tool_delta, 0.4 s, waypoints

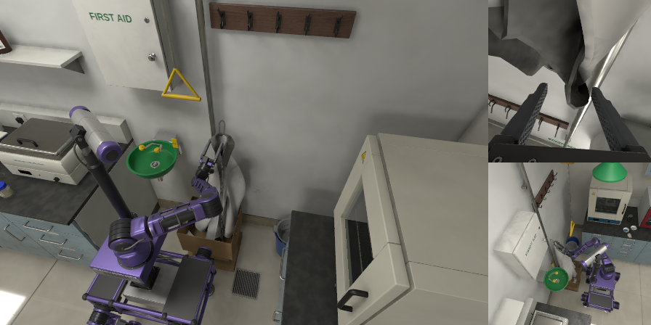R -163 990 1100, 37 -50 78, -89 3 45, 66. Camera 2047, 0 72 69, 100 0 0

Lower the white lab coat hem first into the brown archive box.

R498502491500500500514
